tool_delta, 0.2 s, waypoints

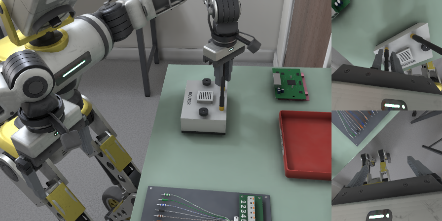R -223 512 440, 0 100 0, -56 0 -83, 110. L 116 626 838, 0 100 0, -77 0 -63, 23. Base. Camera 725, -5 66 75, 100 7 0

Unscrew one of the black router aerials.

L500500500500500501500 B500500500
